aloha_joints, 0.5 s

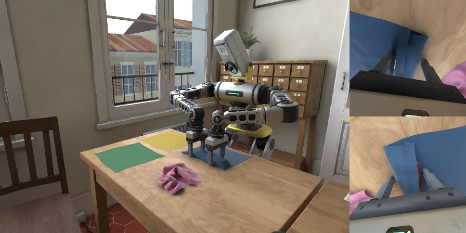R joints 85 9 -95 78 86 -83 -18, 465 13 757, 0 0 -100, -100 5 0, 76. L joints 85 34 -95 93 85 -83 -34, 470 141 757, 0 0 -100, 100 -5 0, 76. Torso joints 273. Base. Camera 1269 690 1210, -67 -70 -24, -72 69 -1
[1.485, 0.601, -1.650, 1.621, 1.492, -1.450, -0.593, 0.69, 1.486, 0.152, -1.656, 1.358, 1.509, -1.456, -0.308, 0.70, 0.273, 0.000, 0.000, 0.000]

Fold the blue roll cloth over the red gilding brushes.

[1.556, 0.703, -1.592, 1.800, 1.550, -1.544, -0.519, 0.62, 1.556, 0.221, -1.592, 1.541, 1.556, -1.543, -0.206, 0.65, 0.273, 0.000, 0.000, 0.000]
